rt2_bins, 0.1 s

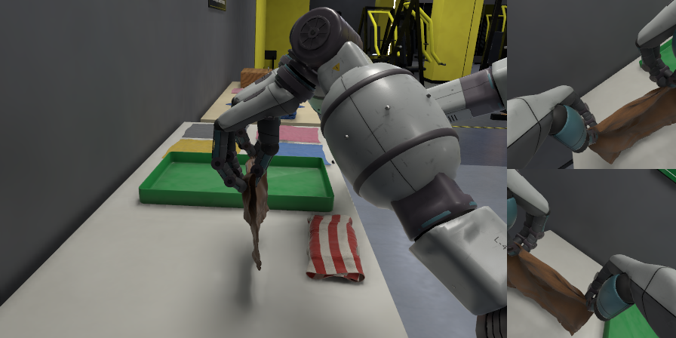R 757 -35 217, 0 0 -100, 100 6 0, 0, tips 21 53 151, 30 66 153, 6 66 153. L 758 166 218, 0 0 -100, -100 3 0, 0, tips 21 -49 152, 30 -67 154, 6 -64 153. Base. Camera 701 849 465, 6 -95 -32, -100 -7 2

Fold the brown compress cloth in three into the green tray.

0 128 129 129 128 128 128 255 128 128 128 128 128 128 128 128 128 128 128 128 128 128 128 255 128 128 128 128 128 128 128 128 128 128 128 128
